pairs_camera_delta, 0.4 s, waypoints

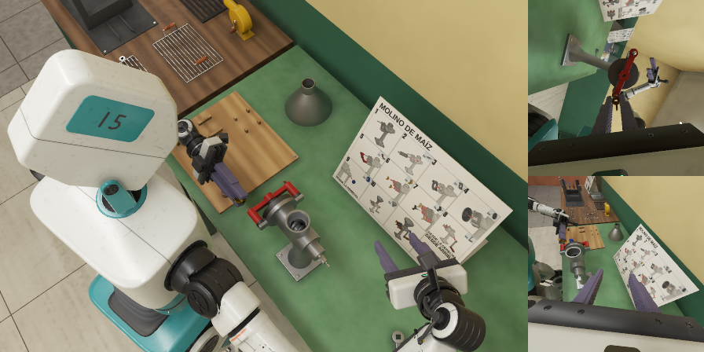R 265 137 973, -10 -35 93, 98 -22 3, 60. L -60 56 1228, 60 68 -42, 33 -69 -64, 17. Base. Camera 2096, -9 -47 -88

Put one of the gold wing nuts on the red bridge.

R: position x=+0 y=+0 z=+0 | L: position x=+7 y=+8 z=-5 grip=-17 | base forward=+0 left=+0 turn_left=+0.0
